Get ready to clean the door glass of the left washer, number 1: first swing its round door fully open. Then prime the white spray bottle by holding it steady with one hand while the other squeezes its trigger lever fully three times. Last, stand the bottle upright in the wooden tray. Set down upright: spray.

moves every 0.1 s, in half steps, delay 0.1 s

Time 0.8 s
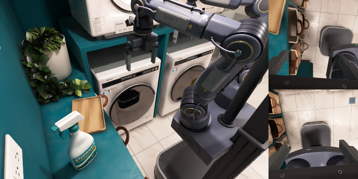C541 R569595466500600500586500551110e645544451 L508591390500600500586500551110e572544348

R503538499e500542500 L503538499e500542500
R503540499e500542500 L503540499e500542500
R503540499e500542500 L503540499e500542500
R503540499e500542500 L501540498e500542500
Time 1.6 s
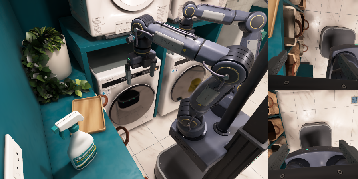C541 R569612466500600500586500551110e645563451 L508609390500600500586500551110e572562348

hold
hold
hold
hold
R502510504501498503460 L504504505500500500460
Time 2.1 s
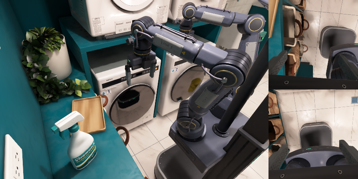C541 R569613466500600500586500551110e645566451 L508609390500600500586500551110e572565348

R502524508501496506460 L503508514501500503460
R502548518502494511460 L504516529502498504460
R501568527503490517500 L507524540502498504460
R501584534506488521460 L507530550501496506460
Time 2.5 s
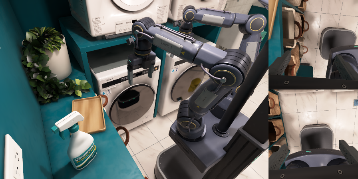C541 R569619468496600501584503553103e648566452 L508611394499600501586501551087e571565348

R502596537506486523460 L507532558503496507460
R502600540505484525460 L505534561504496508460
R501602542507484526464 L507534562503498507460
R499600540508486524500 L507534562503498507470
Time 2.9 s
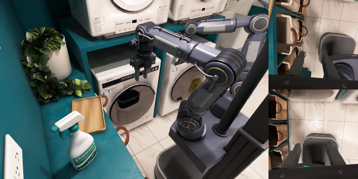C541 R569639476480598503577514562046e655566454 L509618406494600502584504554030e567564349

R499598538509486523500 L505534561504496508500
R499602540510486521500 L505536561504496508500
R497598541513486521500 L506532559503496507500
R497598541515488517500 L508534560503496507500
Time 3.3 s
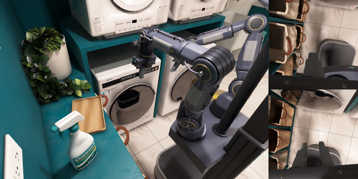C541 R569661485463593506567522571024e655568459 L510626419489599504583507556000e559564352

R497600541518488517500 L507534562503496507500
R496600543521488516500 L505534561503498507500
R494600544523490513500 L506534559504498508500
R492600545525492509500 L506534559504496508500
